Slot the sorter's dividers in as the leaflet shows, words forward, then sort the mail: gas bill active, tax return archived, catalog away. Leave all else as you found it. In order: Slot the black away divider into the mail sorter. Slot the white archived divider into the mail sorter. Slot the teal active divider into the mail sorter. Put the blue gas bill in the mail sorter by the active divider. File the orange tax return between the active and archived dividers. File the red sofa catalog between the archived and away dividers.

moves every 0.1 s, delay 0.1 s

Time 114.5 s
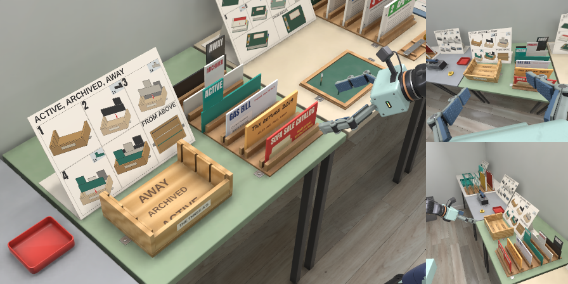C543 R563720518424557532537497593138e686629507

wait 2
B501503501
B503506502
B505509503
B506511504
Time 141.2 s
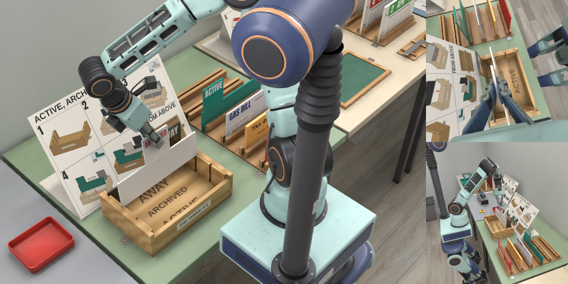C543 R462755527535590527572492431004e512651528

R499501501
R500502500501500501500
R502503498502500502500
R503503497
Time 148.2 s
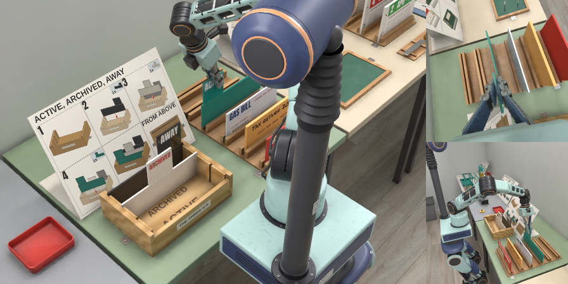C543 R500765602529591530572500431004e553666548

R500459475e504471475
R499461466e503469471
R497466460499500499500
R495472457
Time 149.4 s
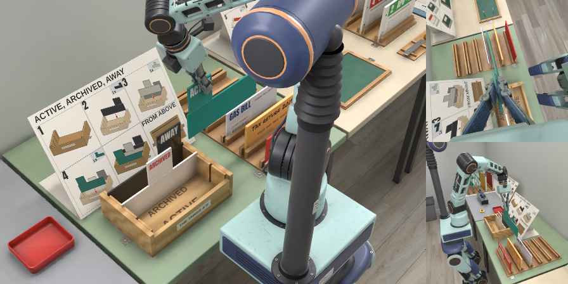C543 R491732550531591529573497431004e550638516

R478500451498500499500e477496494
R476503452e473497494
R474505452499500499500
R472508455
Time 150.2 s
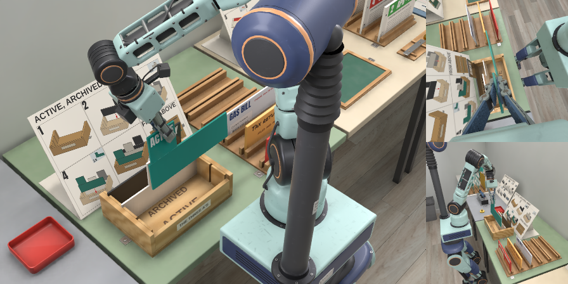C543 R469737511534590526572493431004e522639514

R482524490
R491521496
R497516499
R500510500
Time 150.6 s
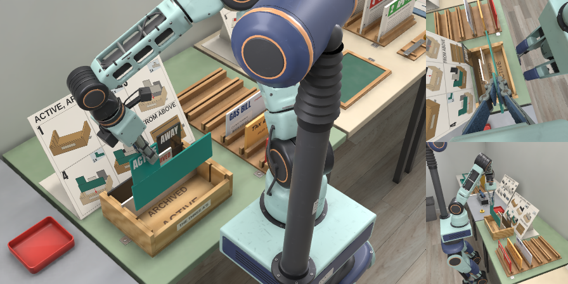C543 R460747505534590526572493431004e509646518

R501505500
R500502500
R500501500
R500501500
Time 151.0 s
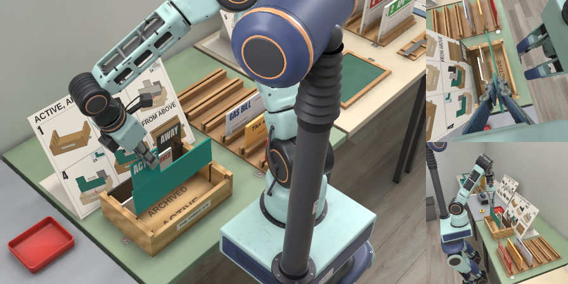C543 R460750505534591526572493431004e508647519

hold
hold
hold
R499503499
R499506499e494508507
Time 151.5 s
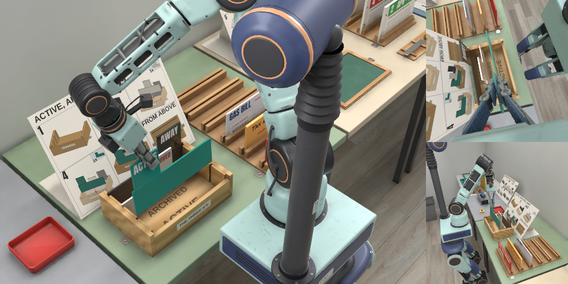C543 R460751505534591526572493431004e508647520

R499507499500500499500e494510509
R500505500e495507507
R500503500e497504505
R499502501e498503503
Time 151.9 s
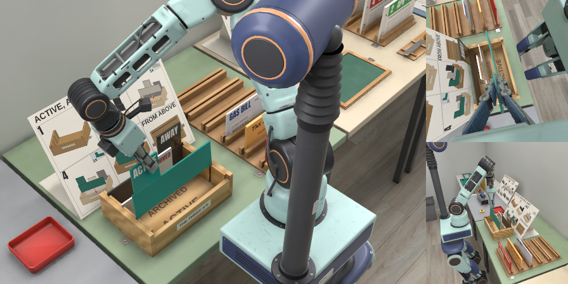C543 R460753505534590526572492431004e506650522

R499502502e498503503
R499501502e498503502
R499501501
R500501500501500501500
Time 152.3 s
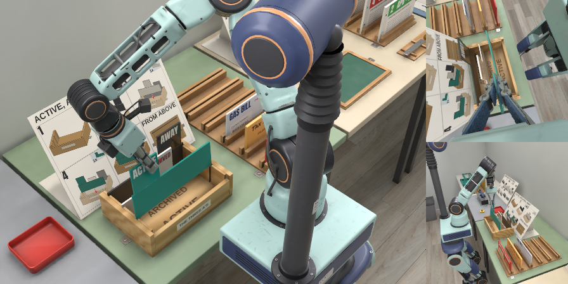C543 R460754505534590526572492431004e505651524

R502502498502500502500
R503503497502500502500
R502502498
hold
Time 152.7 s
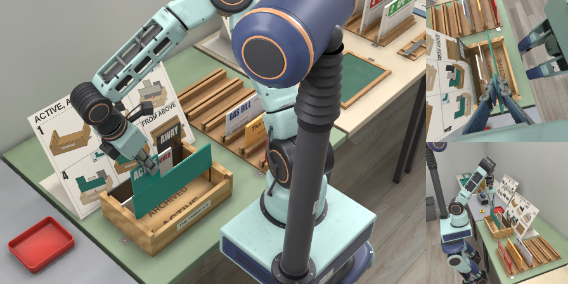C543 R460755505533590527572495431004e506651523

hold
R502510498502500501500e496507507
R504521497503500502500e491516515
R503527497502500502500e487526523
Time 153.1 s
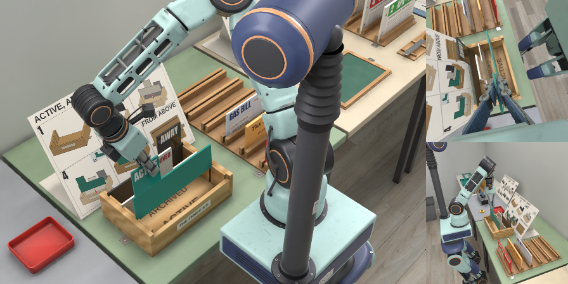C543 R461757504532590528572497431004e505652524

R501528499e485534527
R500525500e487533524
R500519500500500500524e490527518
R501509499e495514510
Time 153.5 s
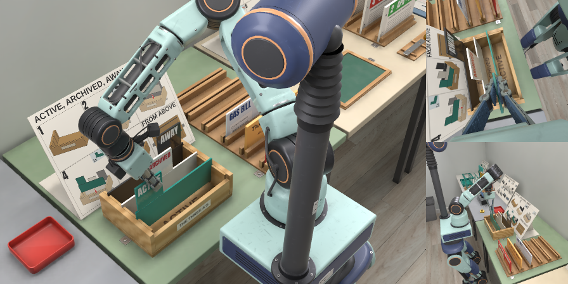C543 R461769504530590530572499431004e499665534

R501503500
R500500500
hold
hold
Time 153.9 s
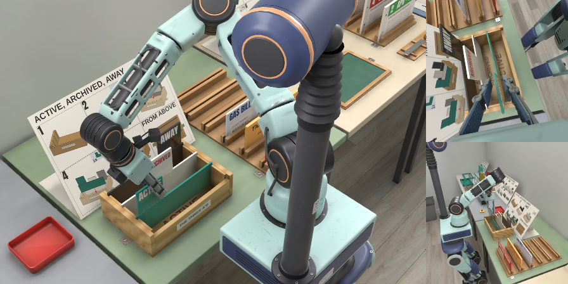C543 R462771503530590530572499431030e497669537

hold
hold
R500488500
R501475501
R504465505
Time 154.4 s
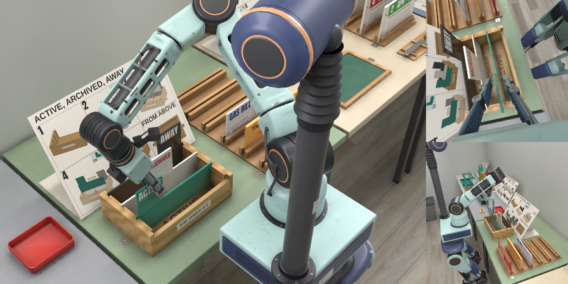C543 R461769503530590530572499431030e498667536

R509461512
R517466524
R525475535e547488510
R529484541e550494513
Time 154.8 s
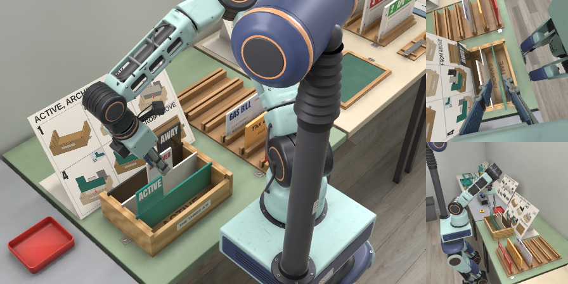C543 R465754509529591530572500431030e511659536

R530489544e550497512
R530493545e549500510
R530496545e547503508
R530498546e546505506
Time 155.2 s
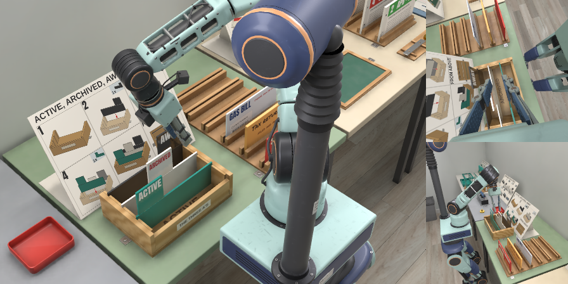C543 R478748528529591530572500431030e534657542

R529500544e543506504
R529502544500500500500e542508503
R529503545e540509501
R529504545e536510500
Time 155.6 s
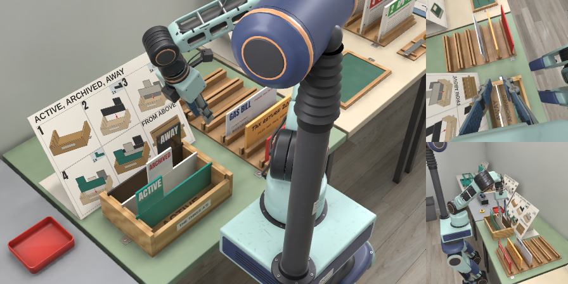C543 R491748547529591529572499431030e554661544

R529506545e534511499
R529507545e531512498
R529508545e528513498
R528510544e525513499
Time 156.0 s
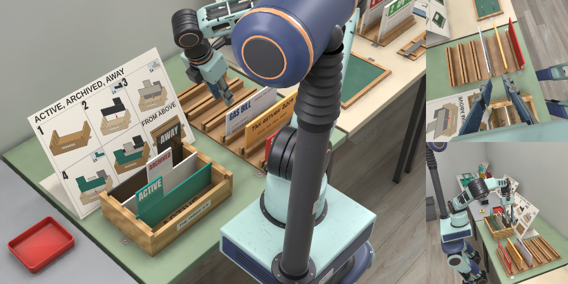C543 R505750567529591529572499431030e570666544

R528512544e522513499
R528515544e520514500
R527517542e517515501
R525520539e514516503
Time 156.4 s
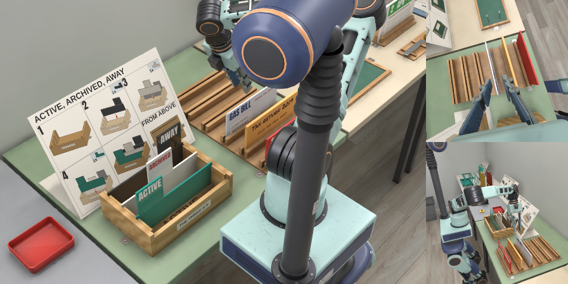C543 R517756587529591529572499431030e580672543

R522524534501500501500
R516526525
R509525516
R503521508
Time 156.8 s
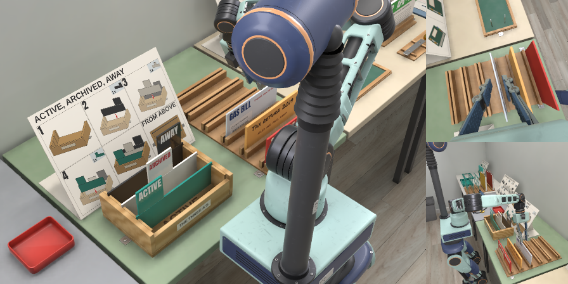C543 R527766601528592528572500430030e585680545

R500515502
R499508499
hold
hold
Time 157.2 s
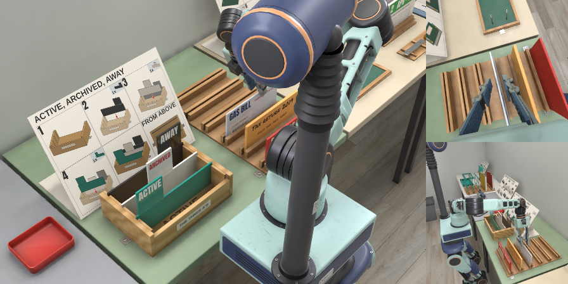C543 R528773603528591529572500431030e585683547

hold
R499508500
R498516499
R498522499e499514507
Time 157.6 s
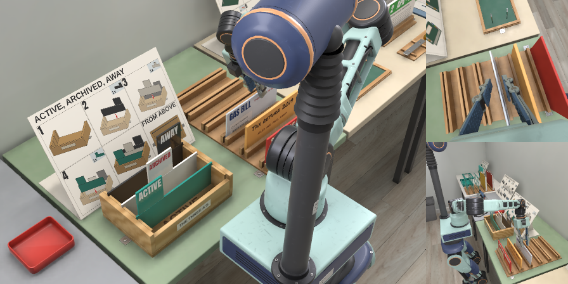C543 R528775603528591529572500431030e584683547

R499522499500499500500e499514507
R500520499e495504504
R499515500e492494502
R500508500e493494501
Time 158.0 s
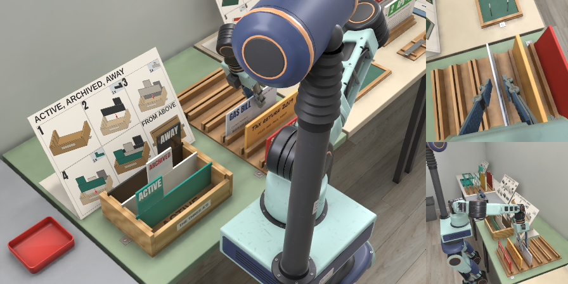C543 R527784602528591529572500431030e583687550

hold
hold
R500500500500500500470
hold
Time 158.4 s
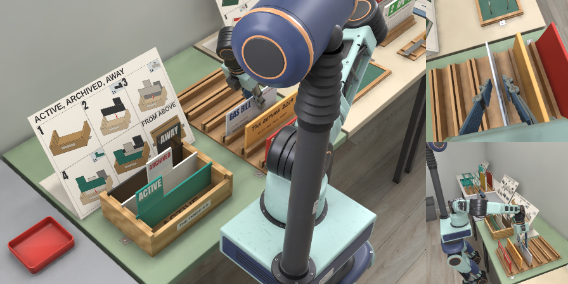C543 R528785602528591530572500431030e582686550

hold
hold
hold
hold
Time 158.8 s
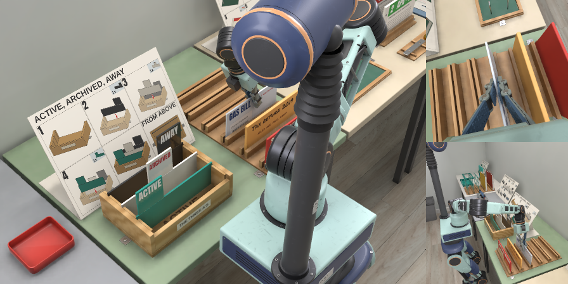C543 R527785602528591530572500431004e582686550

hold
hold
R500489500
R499478499
R499471497
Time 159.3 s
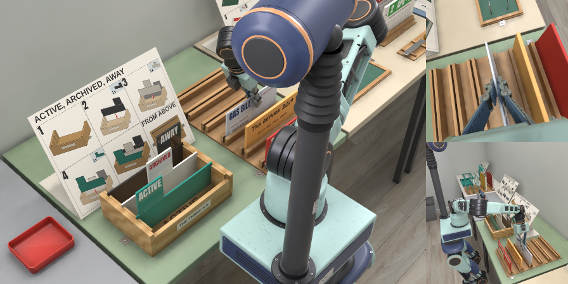C543 R527784602528591530572500431004e582685549

R497467495
R491465484
R486464472499500499500e496478489
R483468463e493480490
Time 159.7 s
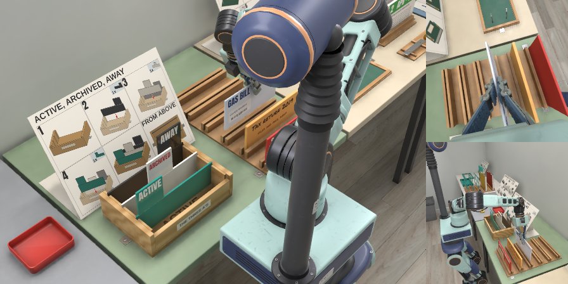C543 R526769599528591530573500431004e582676545

R482473459498501499500e491480491
R482477456498501498500e488481492
R481480454498500498500e486482493
R480483453498500498500e484483495
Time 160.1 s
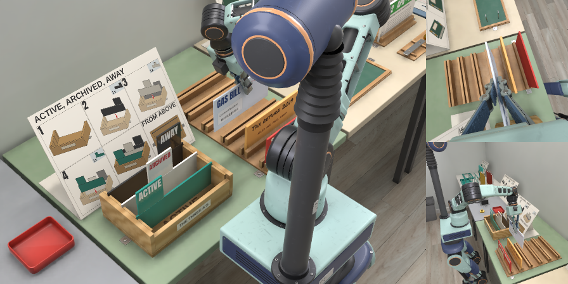C543 R518757581529591529572498431004e578667540

R480485452497501498500e481485497
R479487452e479486497
R479489452497500499500e476487498
R478491451497500498500e472487499
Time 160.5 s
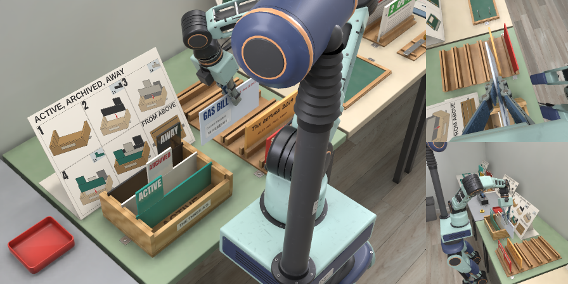C543 R509749561532591527572495431004e570659538

R477493452e468488499
R475496451498501499500e465489499
R475499451497501499500e461491499
R473503453497500499500e457493499
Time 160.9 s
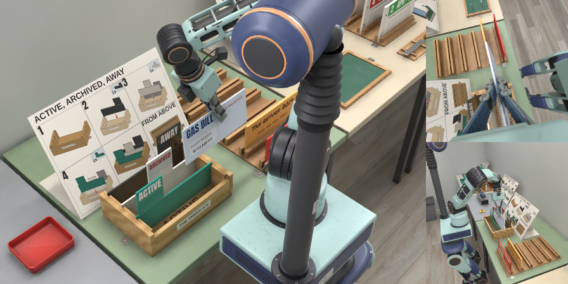C543 R499746540534591525572492431004e557653537

R471507454498500499500e453495499
R471514459e451500499
R473520467498500500500
R478524477
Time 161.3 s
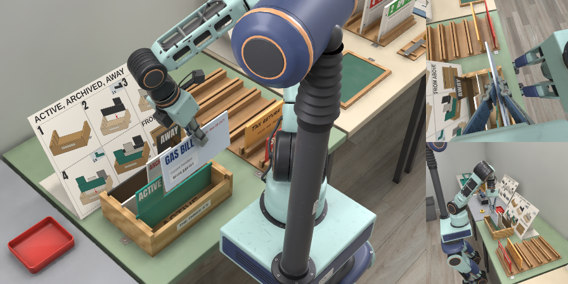C543 R487749520536590524572489431004e536651535

R485525487
R493521495
R498515499
R500508500
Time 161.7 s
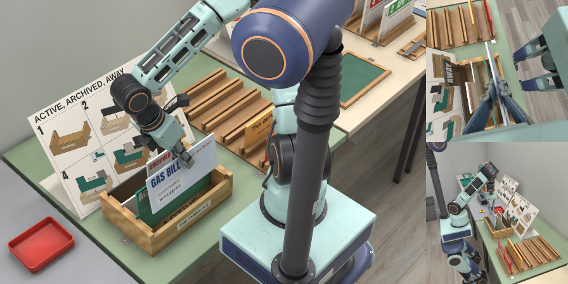C543 R481759514536590522572488432004e522655537

hold
hold
hold
R499510499
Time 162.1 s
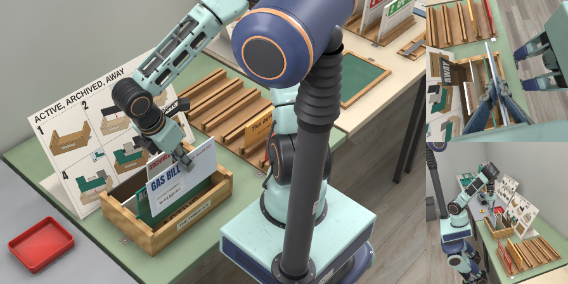C543 R481761514536591522572488432004e522656537

R498521499
R498527499500501499500
R499528499
R500529500
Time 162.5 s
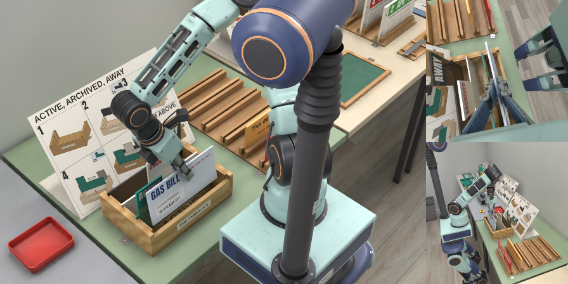C543 R480771513537590522571487431004e517660539

R500529500
R500524500
R499518499500500501510
R500509499500500501507
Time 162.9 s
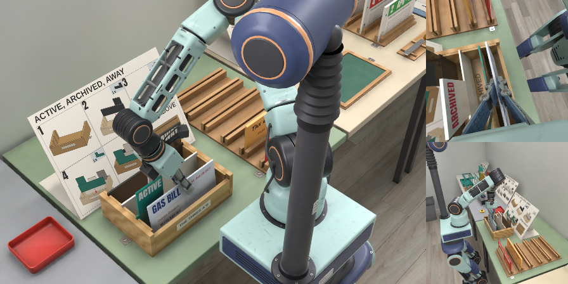C543 R480782513537590522571487431004e510667542

hold
R500500500
hold
hold
R499488501
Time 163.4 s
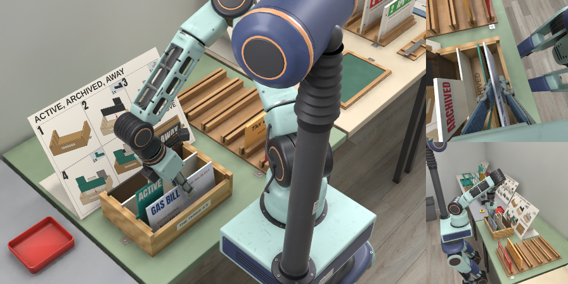C543 R480784513536591522571488431013e509668543

R498474502
R499463504
R503458508500500499517
R513461518501500499500e538479495
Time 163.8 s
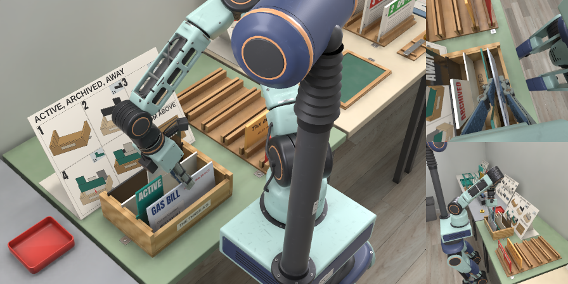C543 R479774514536591522571488431013e514662541

R524468528501500500500
R531476536
R534482540501500500500
R535487541501500500500
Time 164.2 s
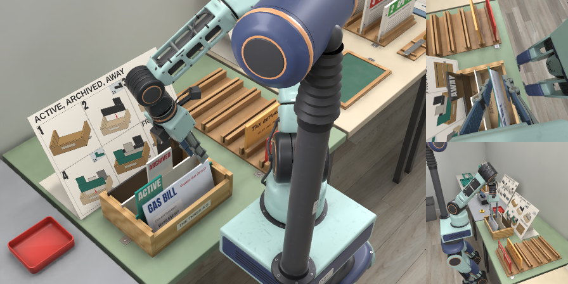C543 R488759525535591522572489431030e535654538

R535490541501500500500e551499494
R535493541501500500500e548503495
R535495542502500501500e546504492
R535496541e543505490
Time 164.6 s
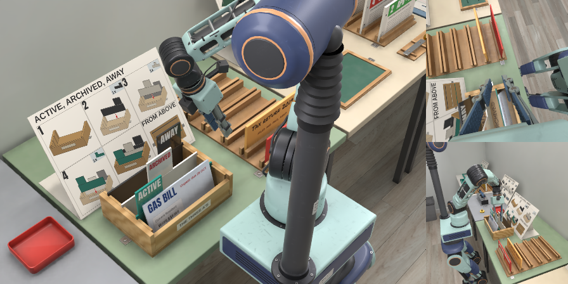C543 R503755543534591523572491431030e558653535

R534498541502500501500e540508490
R534499542503499501500e537509490
R534500542502499501500e534510490
R535502542502500501500e531511491
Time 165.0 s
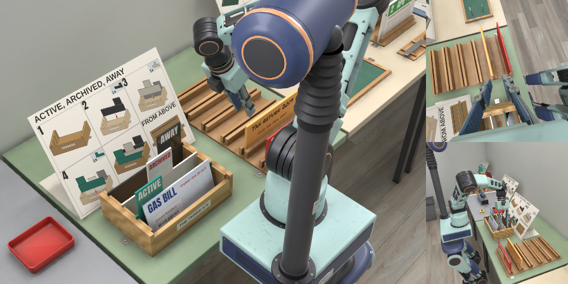C543 R519754561531592525572494431030e577656531

R534504542502500501500e527512492
R534505542502500501500e524513494
R533507541502500501500e522514496
R534510541502500501500
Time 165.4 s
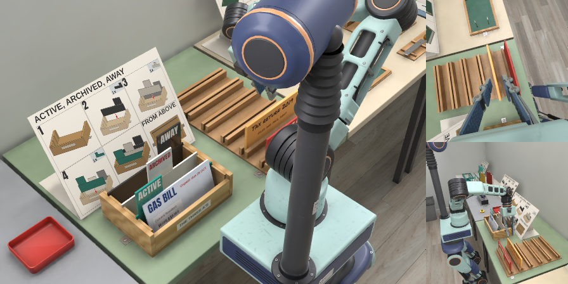C543 R534755579529592526572497431030e589662528

R533513540502500501500
R531517538502500501500
R527521533e512520507
R519525524
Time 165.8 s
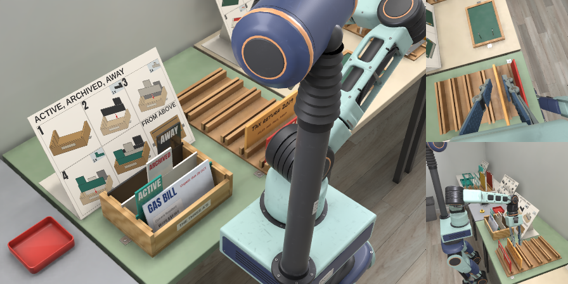C543 R549761596527592527572499431030e597669528

R511526515
R504521508
R500515503
R499508500
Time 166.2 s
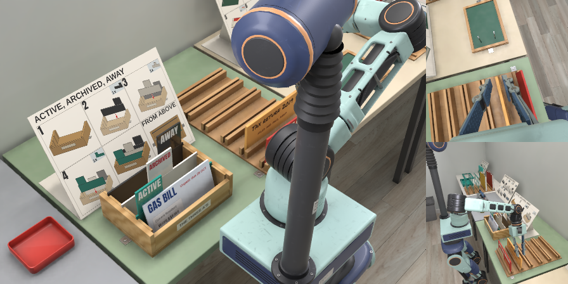C543 R555771604527592527572499431030e599676531

hold
hold
hold
R500508500
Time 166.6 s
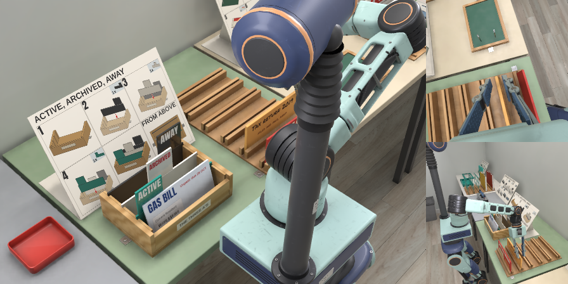C543 R555773604528592528572500431030e599677532

R500516500
R500520500
R500521500
R500518500
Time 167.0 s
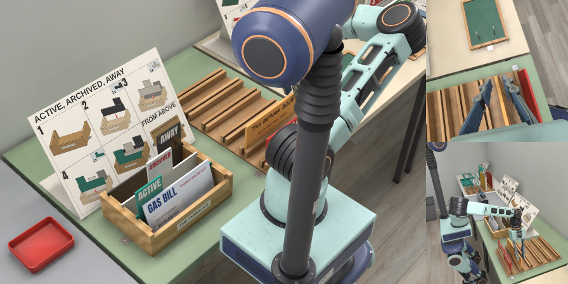C543 R555779604528592528572499431030e599680534

R500515500
R500508500
hold
hold
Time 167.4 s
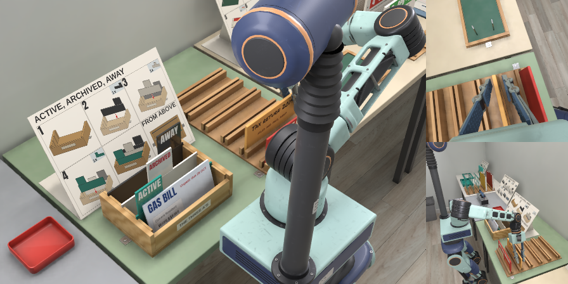C543 R555785604528592528572499431030e599683536

R500500500500500500470
hold
hold
hold
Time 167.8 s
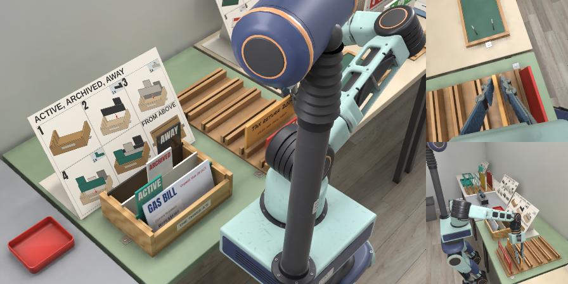C543 R555785604528592528572499431014e599683536

hold
hold
hold
hold
R500489500e503497495
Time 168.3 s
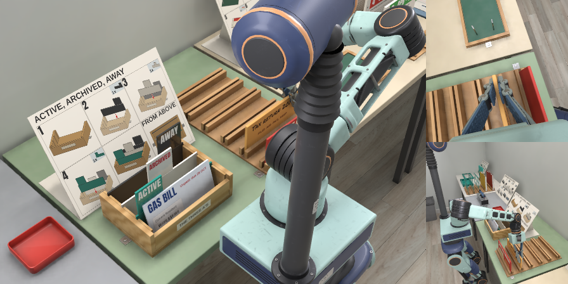C543 R555785604528592528572499431008e599683536

R500478499
R500471497
R498469495500500500500
R491466486
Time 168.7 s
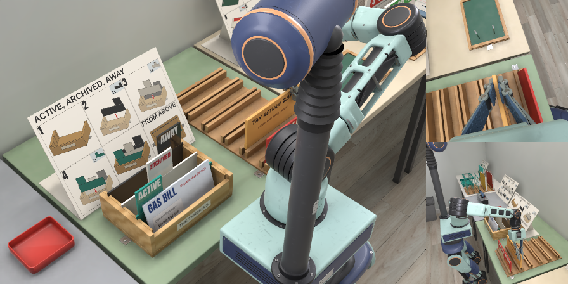C543 R555777603527592528572500431008e599679533

R483463477
R477464472499500499500e491478490
R472467470498500499500
R469471469498500499500
